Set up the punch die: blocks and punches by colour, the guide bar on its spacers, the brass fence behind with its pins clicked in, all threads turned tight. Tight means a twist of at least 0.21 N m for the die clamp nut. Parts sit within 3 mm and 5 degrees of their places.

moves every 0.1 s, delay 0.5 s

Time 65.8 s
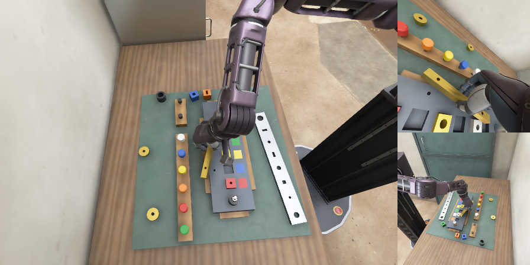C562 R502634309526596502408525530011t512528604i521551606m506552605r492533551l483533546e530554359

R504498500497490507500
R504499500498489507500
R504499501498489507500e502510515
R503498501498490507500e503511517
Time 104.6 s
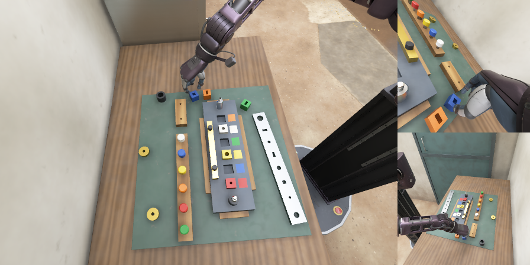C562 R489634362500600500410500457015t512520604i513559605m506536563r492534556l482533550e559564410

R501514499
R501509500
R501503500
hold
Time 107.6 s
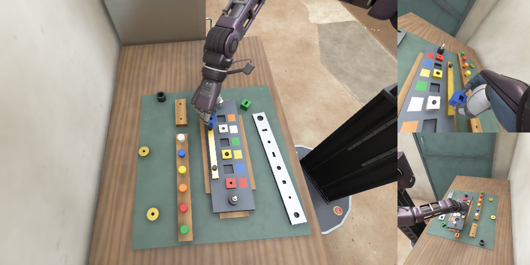C562 R503624325504599491457493410012t512522604i513556605m506538553r492534548l482535543e550562401

R516511463498484499500
R511514476499488499500
R506515487499492499500
R503510495
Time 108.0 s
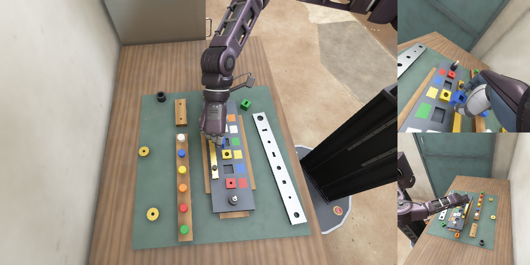C562 R509625309509599488484490402012t512522604i513556605m506538552r492535547l482535543e542564391

R502504499
hold
hold
hold
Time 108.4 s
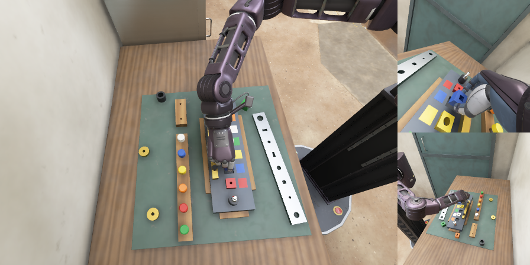C562 R514631296514598489504488401012t512522604i513556605m506538552r492535547l482535542e536569379

R500498499501500500500
R500497499
R500500499501500500500
R501503500
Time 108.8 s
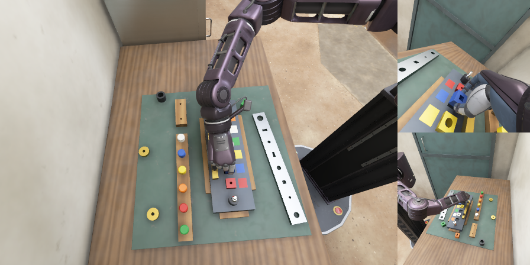C562 R514633295514598488506487401012t512522604i513556605m506538552r492535547l482535542e535572377

R501504500
R500502500
R499501501
R499500502501500501500
R501500501503500504500
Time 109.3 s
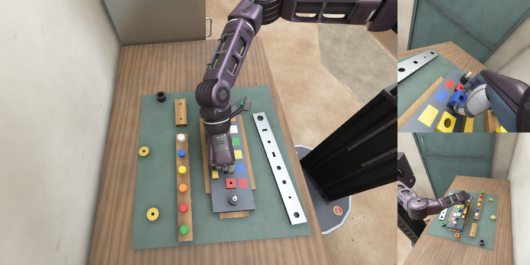C562 R514632295515598489506488401012t512522604i513556605m506538552r492535547l482535542e535571377

R503500498506500508500
R504501497508500510500e496483493
R505502497508500509500e496482492
R504503497505500506500
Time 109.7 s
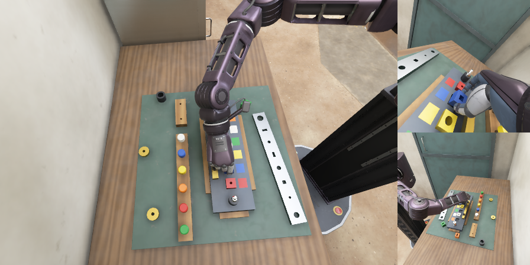C562 R513634295515598489506489401012t512522604i513556605m506538552r492535547l482535542e535572376

R503504498
R502504499
R502504499
hold
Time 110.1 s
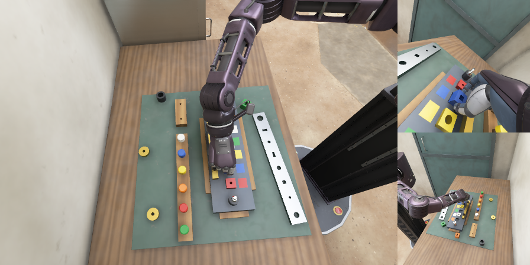C562 R513634295506600497506497400012t513523604i513556605m506538552r492535547l482535542e534568375

R501500499
hold
hold
Rt501506499i501494499
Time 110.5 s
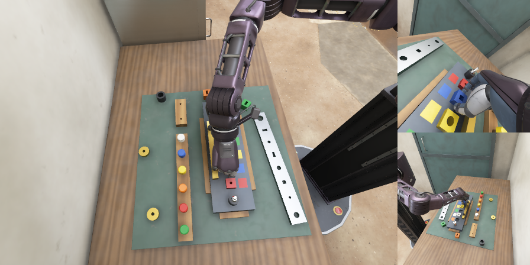C562 R514636295501600501506501400012t513523604i513556605m506538552r492535547l482535542e533566373

Rt499500500i500499500
Rt500498500i500502500
Rt500497500i500503500
hold
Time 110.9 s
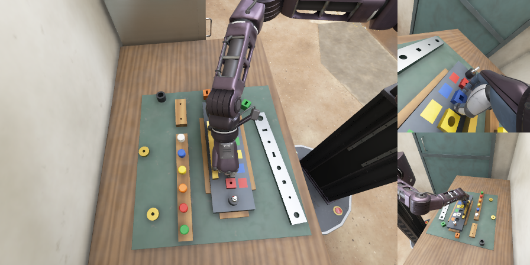C562 R514637295501600501506501400012t513523604i513556605m506538552r492535547l482535542e533567373

hold
R501500500m500499504r500498502l500500501
hold
Rm500499504
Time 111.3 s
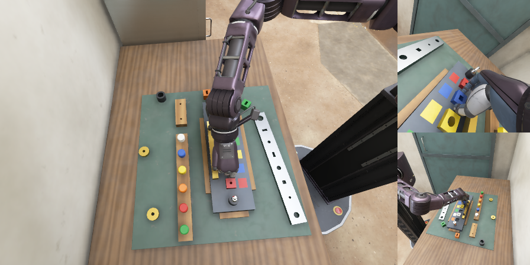C562 R514637295501600501506501400015t512520605i513558606m506538552r492535547l482535542e533567373

Rm500500502r500500501l500500501
R502498500r500500501
R502495500l500500501
R501492499r500501502l500500501
R501490499m500500503r500500503l501498503
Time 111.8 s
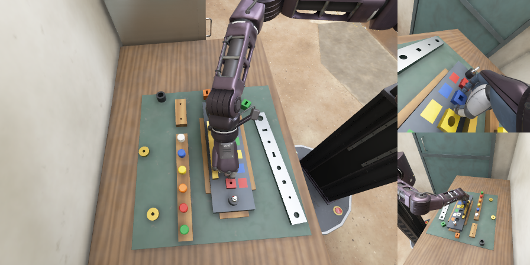C562 R514637295501600501506501400017t512519605i513560606m506537555r492534548l481535543e533567373

R500488501500501501500t500495500i499504500m500500504
R497483505500503501500r500499502l500500503
R490482513500507500500t500496500m500500502r500500502l500500502
R481484522500510500500m500500502l500500503
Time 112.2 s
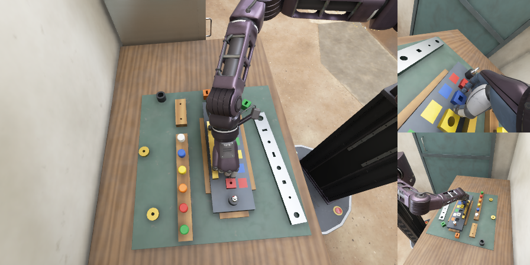C562 R514636295501600501506501400017t512519605i513560606m506537557r492533550l481535544e533566373

R474488532500514500500r500501502e508493523
R468491538500517500500e510494525
R465494541500519500500e512497524
R466496541500519500500e511499521
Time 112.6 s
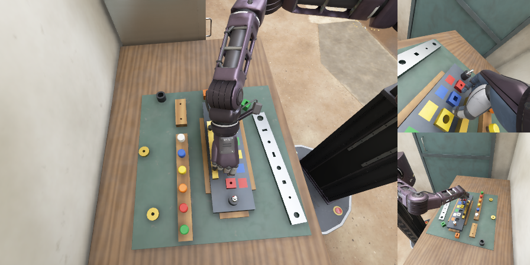C562 R513630296500600501503501400022t512515605i512563606m506536561r492533553l482533548e534564375

R467497540500519501500e510499518
R467498539500519501500e508499514
R468499538501519501500
R467500538501520501500
